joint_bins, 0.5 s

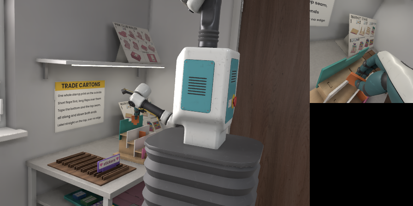R joints 21 30 91 -12 -84 66, 508 -527 248, 22 -14 -97, 34 -92 21, 1, tips 15 38 124, 23 54 125, 6 53 125, -10 43 56, -22 41 51. Torso joints 451. Base. Camera -242 906 575, 40 -90 -15, -91 -41 6

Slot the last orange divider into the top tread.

177 117 45 77 132 166 0 128 128 128 128 128 128 128 128 128 128 128 128 128 128 128 128 128 128 128
